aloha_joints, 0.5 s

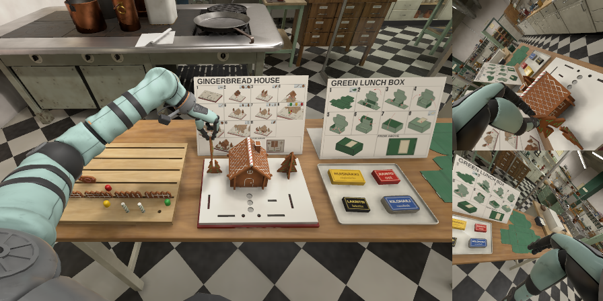R joints 128 107 -105 123 -126 98 -145, 396 -385 1277, -1 0 -100, 91 -42 -1, 81, tips 13 -10 103, 18 89 104, 3 90 105. L joints 43 55 -26 84 118 -87 -20, 521 262 1049, 3 -6 -100, -40 91 -7, 0, tips 13 -31 104, 14 -45 105, 5 -37 55. Torso joints 353. Base. Camera 86 30 1487, 65 27 -71, 37 -93 -1
[0.751, 0.952, -0.459, 1.466, 2.058, -1.510, -0.342, 0.00, 0.013, -0.031, 0.104, 0.014, -0.045, 0.105, 0.005, -0.037, 0.055, 2.243, 1.863, -1.825, 2.155, -2.203, 1.710, -2.530, 1.00, 0.013, -0.010, 0.103, 0.018, 0.089, 0.104, 0.003, 0.090, 0.105, 0.353, 0.000, 0.000, 0.000]

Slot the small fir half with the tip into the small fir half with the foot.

[0.746, 0.920, -0.465, 1.430, 2.049, -1.511, -0.401, 0.01, 0.014, -0.038, 0.102, 0.015, -0.040, 0.103, 0.005, -0.037, 0.055, 2.243, 1.864, -1.825, 2.154, -2.203, 1.709, -2.531, 1.00, 0.013, -0.010, 0.103, 0.018, 0.089, 0.104, 0.003, 0.090, 0.105, 0.353, 0.000, 0.000, 0.000]
